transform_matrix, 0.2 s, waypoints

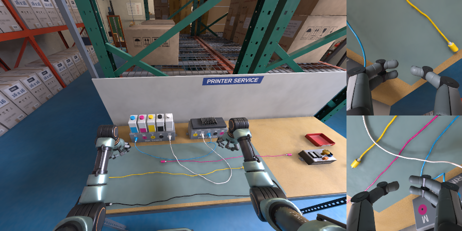R 538 -371 935, 7 -6 -100, 60 80 0, 18, tips 0 -18 130, 12 17 130, -12 17 130. L 532 293 935, 9 6 -99, -61 79 -1, 22, tips 0 20 129, 12 -19 131, -12 -19 130. Base. Camera 138 -6 1588, 75 -5 -66, -6 -100 0
right matrix: -0.799 0.597 0.072 0.538 0.594 0.802 -0.058 -0.371 -0.093 -0.004 -0.996 0.935; gripper: 0.018; thumb: 0.000 -0.018 0.130; index: 0.012 0.017 0.130; middle: -0.012 0.017 0.130
left matrix: -0.789 -0.608 0.090 0.532 -0.604 0.794 0.062 0.293 -0.109 -0.005 -0.994 0.935; gripper: 0.022; thumb: 0.000 0.020 0.129; index: 0.012 -0.019 0.131; middle: -0.012 -0.019 0.130
base: 0.000 0.000 0.000

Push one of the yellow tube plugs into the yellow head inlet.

right matrix: -0.578 0.815 0.048 0.501 0.810 0.580 -0.086 -0.401 -0.098 -0.010 -0.995 0.928; middle: -0.012 0.016 0.130
left matrix: -0.561 -0.825 0.065 0.496 -0.820 0.565 0.095 0.322 -0.115 0.000 -0.993 0.927; gripper: 0.023; thumb: 0.000 0.021 0.130; index: 0.012 -0.020 0.130; middle: -0.012 -0.020 0.130
base: 0.001 0.000 0.000
